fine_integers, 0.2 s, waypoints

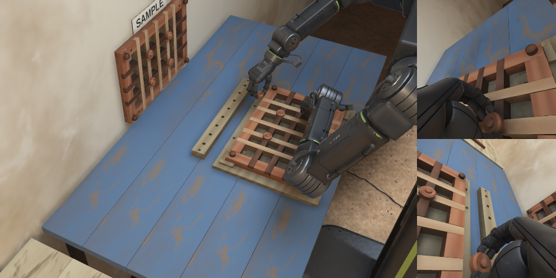R 502 -110 94, -1 0 -100, 53 85 0, 23, tips 12 20 104, 21 55 106, 5 56 105, -9 35 47, -18 35 42. L 307 -102 58, 0 0 -100, -54 84 0, 24, tips 13 -20 105, 20 -56 105, 5 -56 105, -9 -36 47, -18 -35 42. Base. Camera 119 1073 1102, 31 -64 -71, -89 -45 1
50209,-10985,9395,-8571,-30180,60,2288,1240,2013,10444,2062,5499,10572,482,5622,10508,-852,3534,4692,-1833,3530,4235,30684,-10185,5788,8774,-30161,14,2380,1257,-2000,10452,2049,-5640,10510,498,-5640,10488,-890,-3604,4665,-1837,-3520,4244,0,0,0

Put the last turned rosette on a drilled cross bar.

50296,-10969,9423,-8625,-30202,-45,864,1297,3337,10138,1936,4774,10386,467,5031,10348,-885,3468,4771,-1768,3437,4293,30676,-10194,5246,8837,-30098,31,915,1363,-2944,10250,1849,-5040,10410,555,-5260,10377,-890,-3604,4765,-1776,-3445,4311,61,86,0
